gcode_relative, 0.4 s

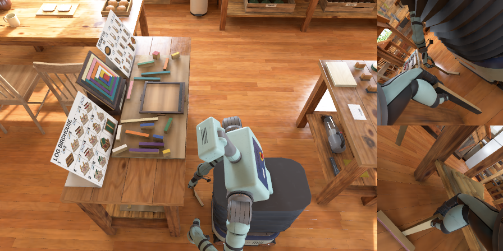R 373 -175 193, -1 -4 -100, 83 56 -3, 6, tips 14 29 104, 18 48 106, 5 49 105. L 343 147 311, 0 0 -100, 1 100 0, 4, tips 13 -31 104, 18 -49 106, 3 -46 105. Base. Camera 372 631 2048, 2 -60 -80, -100 -3 -1

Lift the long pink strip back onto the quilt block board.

T1 G91 G1 X-23.2 Y-12.4 Z0.0 A0.0 B-0.1 C-9.8 S0.0
T2 G91 G1 X0.0 Y0.0 Z0.0 A0.0 B0.0 C0.0 S0.0
